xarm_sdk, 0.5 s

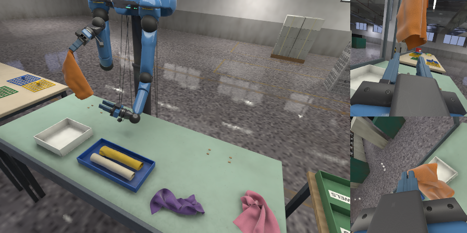R 526 -8 537, 86 -12 -49, -39 -78 -49, 3. L 510 122 208, 29 -89 34, -95 -31 0, 39. Base. Camera 1186 912 824, -75 -31 -58, -43 90 8
right.set_servo_cartesian([526.3, -7.9, 536.8, -135.0, -45.7, -62.1])
right.set_gripper_position(24)
left.set_servo_cartesian([509.8, 121.6, 208.2, -0.1, -69.9, 108.2])
left.set_gripper_position(350)
base.move(0.0, 0.0, 0.0)

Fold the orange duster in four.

right.set_servo_cartesian([526.3, -8.1, 536.8, -135.0, -45.7, -62.1])
right.set_gripper_position(52)
base.move(-0.1, 0.0, 0.0)
